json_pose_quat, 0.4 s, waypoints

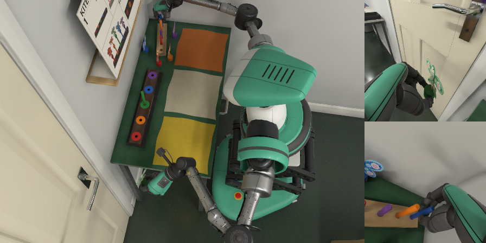R 600 -592 843, 0 -7 -100, 97 -26 1, 3, tips 15 37 124, 24 57 126, 6 54 125, -10 41 60, -22 40 54. L 516 304 883, 58 -22 -78, -37 -93 -1, 10, tips 15 -29 124, 15 -65 125, 6 -45 62, -10 -43 56, -22 -42 51. Base. Camera 278 706 2293, 8 -44 -89, -99 -14 -2
{"right": {"position": [0.600, -0.592, 0.843], "rotation": [0.026, 0.794, 0.608, -0.022], "gripper": 0.003, "thumb": [0.015, 0.037, 0.124], "index": [0.024, 0.057, 0.126], "middle": [0.006, 0.054, 0.125], "ring": [-0.010, 0.041, 0.060], "little": [-0.022, 0.040, 0.054]}, "left": {"position": [0.516, 0.304, 0.883], "rotation": [0.058, 0.928, -0.178, 0.323], "gripper": 0.010, "thumb": [0.015, -0.029, 0.124], "index": [0.015, -0.065, 0.125], "middle": [0.006, -0.045, 0.062], "ring": [-0.010, -0.043, 0.056], "little": [-0.022, -0.042, 0.051]}, "base": [0.000, 0.000, 0.000]}

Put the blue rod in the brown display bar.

{"right": {"position": [0.600, -0.582, 0.951], "rotation": [0.019, 0.791, 0.611, -0.016], "gripper": 0.000, "thumb": [0.015, 0.042, 0.123], "index": [0.022, 0.053, 0.124], "middle": [0.006, 0.053, 0.125], "ring": [-0.010, 0.040, 0.060], "little": [-0.021, 0.040, 0.054]}, "left": {"gripper": 0.000, "thumb": [0.016, -0.041, 0.121], "index": [0.017, -0.052, 0.122], "ring": [-0.010, -0.043, 0.055], "little": [-0.022, -0.042, 0.050]}}
